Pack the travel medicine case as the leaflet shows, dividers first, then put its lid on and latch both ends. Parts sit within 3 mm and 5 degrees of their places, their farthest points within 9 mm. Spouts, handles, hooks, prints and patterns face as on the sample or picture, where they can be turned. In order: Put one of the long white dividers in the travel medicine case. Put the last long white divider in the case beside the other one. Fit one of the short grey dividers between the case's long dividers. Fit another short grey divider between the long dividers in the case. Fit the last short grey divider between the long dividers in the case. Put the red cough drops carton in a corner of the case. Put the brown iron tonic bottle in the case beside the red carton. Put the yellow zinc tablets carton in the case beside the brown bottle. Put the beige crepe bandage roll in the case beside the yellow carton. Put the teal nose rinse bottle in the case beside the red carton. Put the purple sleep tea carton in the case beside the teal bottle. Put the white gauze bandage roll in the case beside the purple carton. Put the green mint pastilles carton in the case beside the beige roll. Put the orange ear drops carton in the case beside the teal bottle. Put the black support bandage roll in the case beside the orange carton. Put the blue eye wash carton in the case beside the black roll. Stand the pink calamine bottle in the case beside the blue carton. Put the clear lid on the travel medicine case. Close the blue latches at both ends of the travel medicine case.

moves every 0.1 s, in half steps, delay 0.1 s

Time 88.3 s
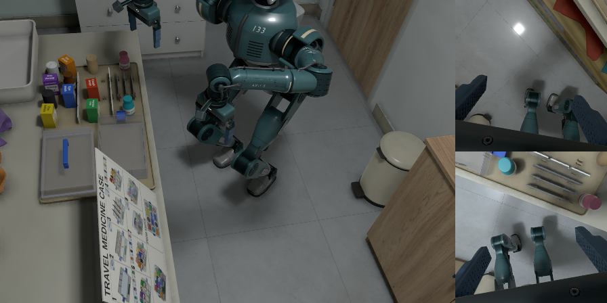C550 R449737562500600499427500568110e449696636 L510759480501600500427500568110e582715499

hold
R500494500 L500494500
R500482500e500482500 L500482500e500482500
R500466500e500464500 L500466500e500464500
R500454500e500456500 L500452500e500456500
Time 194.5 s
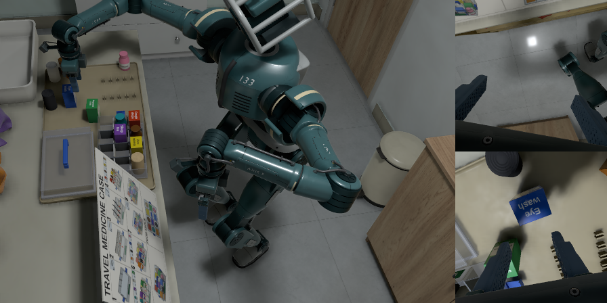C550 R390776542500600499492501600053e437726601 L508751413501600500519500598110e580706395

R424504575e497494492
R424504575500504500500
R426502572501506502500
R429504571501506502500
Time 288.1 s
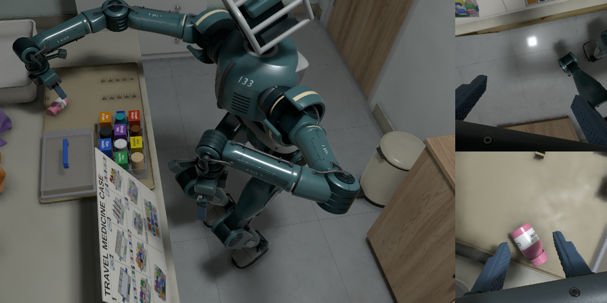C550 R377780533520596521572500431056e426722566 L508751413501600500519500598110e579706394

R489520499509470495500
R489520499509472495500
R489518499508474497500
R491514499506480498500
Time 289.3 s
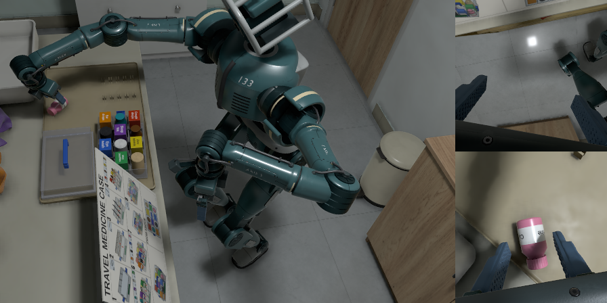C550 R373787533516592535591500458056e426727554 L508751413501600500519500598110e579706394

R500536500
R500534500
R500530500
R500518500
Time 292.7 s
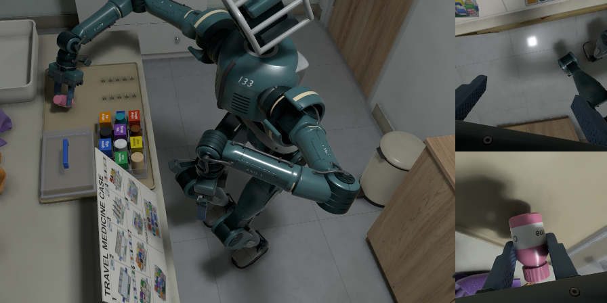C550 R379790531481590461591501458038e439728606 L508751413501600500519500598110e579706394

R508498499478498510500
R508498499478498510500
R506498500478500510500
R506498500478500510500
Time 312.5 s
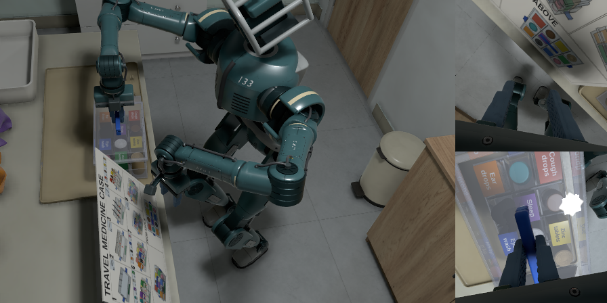C550 R436763490500600499598500518013e428711565 L483774427500600500429500571044e550705397

R499540504
R499544504
R501536502
R499526503
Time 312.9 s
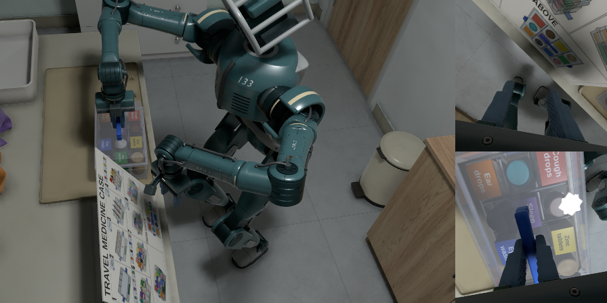C550 R436771490500600499598500518013e427715565 L483774427500600500429500571044e550705397

R500518500e500498500
R500514500e500498500
R500506500
R500502500
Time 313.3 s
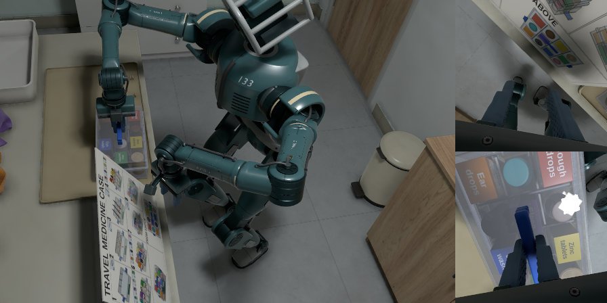C550 R436776490500600499598500518013e427716565 L483774427500600500429500571044e550705397

hold
hold
R498500511
R496500520
R494500532502500499500
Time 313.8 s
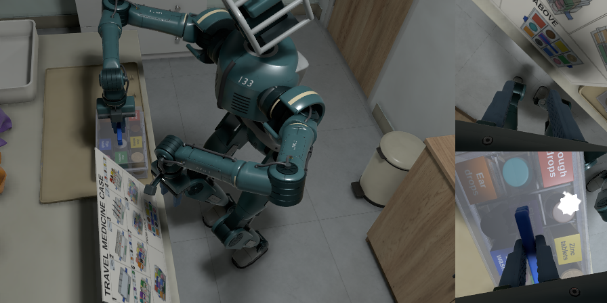C550 R436776491500600499598501518014e427716566 L483774427500600500429500571044e550705397

R493502536
R493502536
R493502536
R493502534
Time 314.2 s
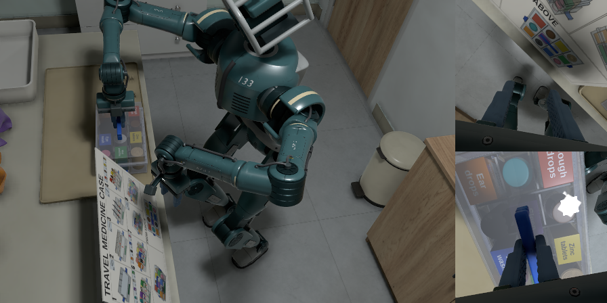C550 R434776497500600498598501518014e427717572 L483774427500600500429500571044e550705397

R495502529
R498502520
hold
hold
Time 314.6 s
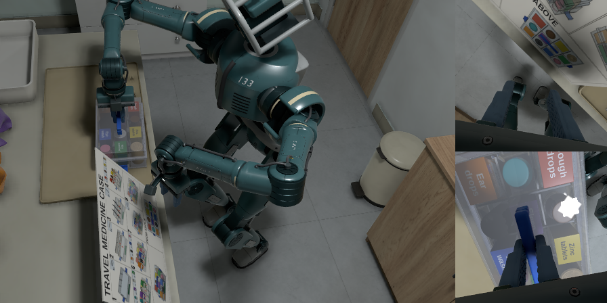C550 R434776501500600498598500518014e428717577 L483774427500600500429500571044e550705397

R498504507504500501512
hold
hold
hold
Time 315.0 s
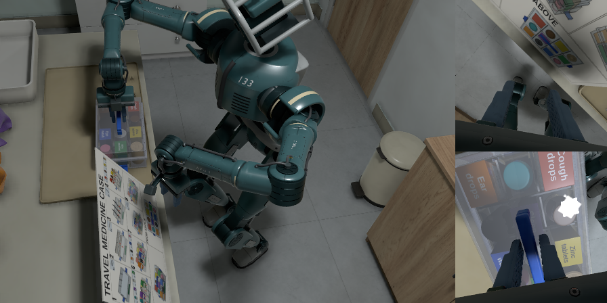C550 R433776502500600499598500518026e428717577 L483774427500600500429500571044e550705397

R502494499 L500500500500498500500
R500478500 L498502507500494500500
R499458503 L495502517500488500500
R496444520 L490504531500480500500
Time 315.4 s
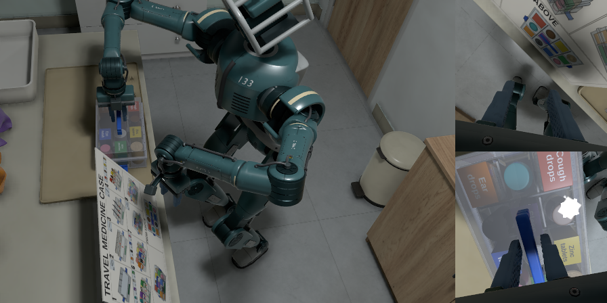C550 R433774502500600500598500518026e428717577 L483774428500600500428500569044e549705397

R492444545500500500519 L485506541500472500500
R487468572 L484508546500466500500
R482492595 L483508548500464500500
R481502604 L483506548500466500500e461486522
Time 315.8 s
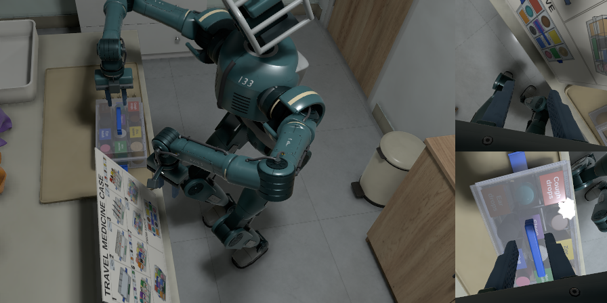C550 R432764512499600500598501518040e431714587 L480776436500600500416500553044e543704399

R481506604500500500500 L483506548500466500500e462484524
R482524595 L483506548500464500500
R485546579 L483508548500464500500
R490572546 L481508549501464502500
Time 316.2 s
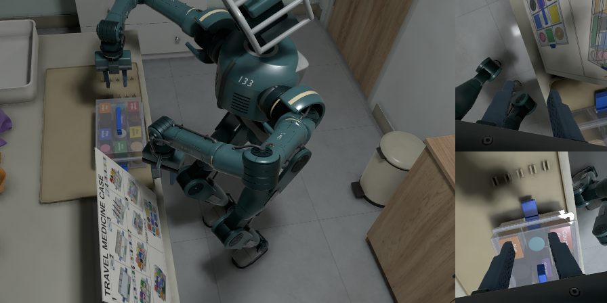C550 R428767534499600499598501518045e441721607 L476777446501600500404501529044e534701404

R497588516 L478508548501466502500
R501572502 L475510543500466500500
R500548500 L468512541500468500500
R500524500 L454514537500470500500e452504540
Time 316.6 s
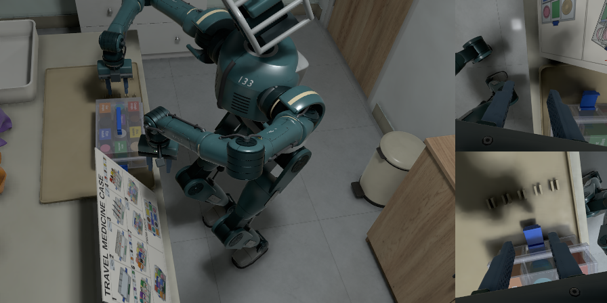C550 R426783540500600500598500518045e445725613 L471779457500600500400500503044e525700411

L440516529500472500500e451508542
L434518517500480500500
L431520503501490502500
L428520493501496502500
